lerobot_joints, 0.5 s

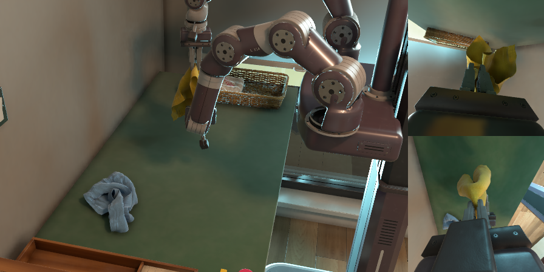R joints -3 22 31 78 0 48 75, 499 -165 1065, 1 0 -100, -95 -31 -1, 10. L joints -16 54 46 66 -69 -65 14, 462 -124 927, 16 -93 -34, 98 18 0, 12. Torso joints 804. Base. Camera 127 1312 1744, 19 -83 -53, -97 -24 2
{"right_j1.pos": -3.2, "right_j2.pos": 22.4, "right_j3.pos": 30.9, "right_j4.pos": 77.8, "right_j5.pos": 0.0, "right_j6.pos": 48.4, "right_j7.pos": 75.1, "right_grip.pos": 11, "left_j1.pos": -16.3, "left_j2.pos": 54.4, "left_j3.pos": 45.7, "left_j4.pos": 65.9, "left_j5.pos": -69.0, "left_j6.pos": -64.7, "left_j7.pos": 13.8, "left_grip.pos": 13, "t1.pos": 804.4, "forward.pos": 0.0, "left.pos": 0.0, "turn_left.pos": 0.0}

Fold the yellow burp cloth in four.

{"right_j1.pos": -3.2, "right_j2.pos": 22.4, "right_j3.pos": 30.9, "right_j4.pos": 77.8, "right_j5.pos": 0.0, "right_j6.pos": 48.4, "right_j7.pos": 75.1, "right_grip.pos": 6, "left_j1.pos": -16.1, "left_j2.pos": 54.8, "left_j3.pos": 45.3, "left_j4.pos": 65.4, "left_j5.pos": -69.4, "left_j6.pos": -64.5, "left_j7.pos": 14.4, "left_grip.pos": 0, "t1.pos": 804.4, "forward.pos": 0.0, "left.pos": 0.0, "turn_left.pos": 0.0}
